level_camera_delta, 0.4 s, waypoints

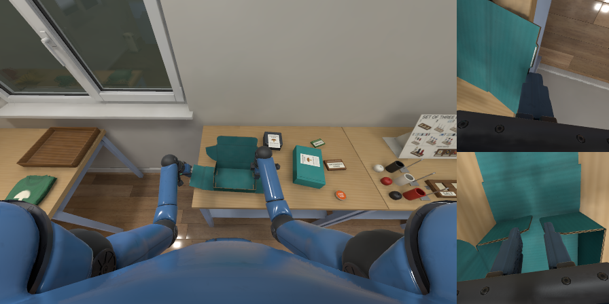R 166 810 407, 0 100 2, -4 2 -100, 32. L -237 846 423, 20 96 17, -98 21 0, 0. Base. Head 0 55. Camera 890, 0 82 57, 100 0 0

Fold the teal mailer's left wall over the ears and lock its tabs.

R501513500498500500502 L514489503494503467501 B500500500
